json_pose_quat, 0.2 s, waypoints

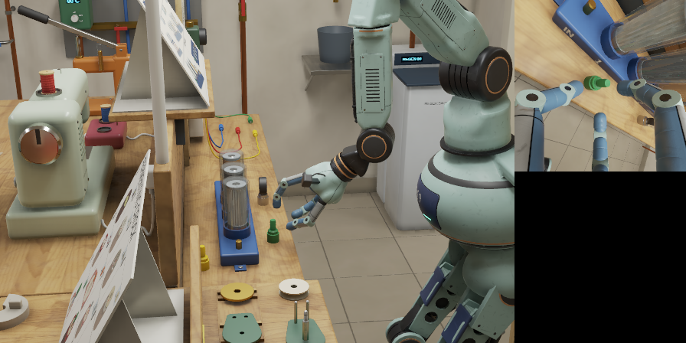R 405 107 41, 67 -22 -71, 7 -93 36, 48, tips 0 -32 147, 28 16 146, -27 16 146. Base. Camera 603 1614 747, -8 -93 -37, -100 9 -2
{"arm": {"position": [0.405, 0.107, 0.041], "rotation": [0.157, 0.918, 0.096, 0.350], "gripper": 0.048, "thumb": [0.000, -0.032, 0.147], "index": [0.028, 0.016, 0.146], "middle": [-0.027, 0.016, 0.146]}, "base": [0.000, 0.000, 0.000]}

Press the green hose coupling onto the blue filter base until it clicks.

{"arm": {"position": [0.404, 0.108, 0.040], "rotation": [0.160, 0.918, 0.096, 0.351], "middle": [-0.028, 0.016, 0.146]}}
